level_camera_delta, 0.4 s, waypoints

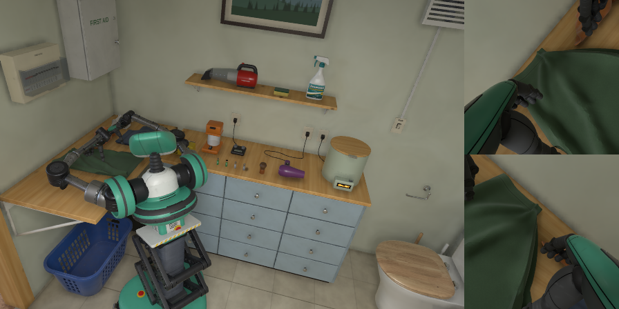R -655 1046 1748, -1 100 -1, -98 0 18, 90, tips 15 -6 124, 21 99 125, 4 99 125, -13 100 122, -27 98 106. L -697 1047 1558, -1 100 0, 85 1 -52, 90, tips 15 6 125, 21 -99 126, 4 -99 125, -13 -100 122, -28 -99 105. Base. Camera 2011, 5 52 85, 99 -10 0

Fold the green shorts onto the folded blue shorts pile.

R483568493500492500499t500500500i500500500m500501500r500500500l500502500 L480568505500498500499i500501500m500500500r500500500l500500501 B500500500
